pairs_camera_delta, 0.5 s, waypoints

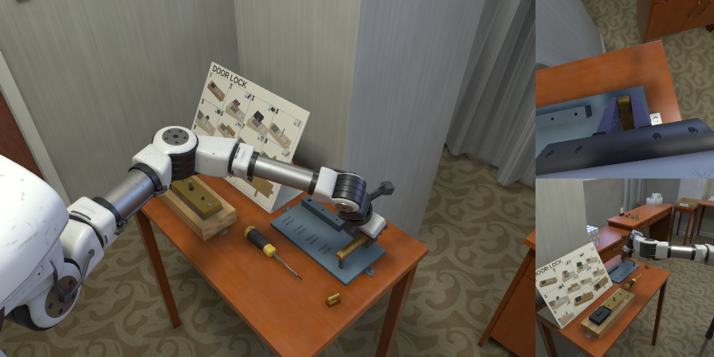R 247 136 1063, 37 48 79, 66 47 -59, 22. Base. Camera 865, -4 -76 -65

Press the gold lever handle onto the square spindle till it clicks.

position x=-72 y=-63 z=-15 rotation rx=-0.1 ry=-0.1 rz=+0.1 grip=-22 | base forward=+0 left=+0 turn_left=+0.0
